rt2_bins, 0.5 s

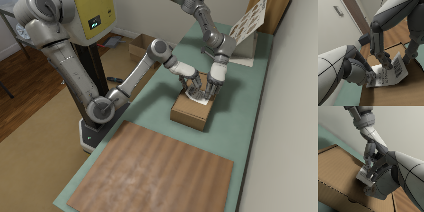R 580 -5 911, 28 1 -96, 96 2 28, 21, tips 15 30 134, 25 68 135, 6 67 135, -12 68 131. L 654 2 893, -6 -28 -96, -27 93 -26, 0, tips 19 -53 132, 17 -60 136, 7 -49 68, -11 -47 60. Base. Camera 726 -632 1525, -29 58 -76, 90 44 0

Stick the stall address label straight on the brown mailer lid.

0 114 128 128 128 129 128 210 129 131 128 128 128 128 128 128 128 128 128 128 128 128 128 128 128 128 254 128 128 128 128 128 128 128 128 128 128 128 128 128 128 128
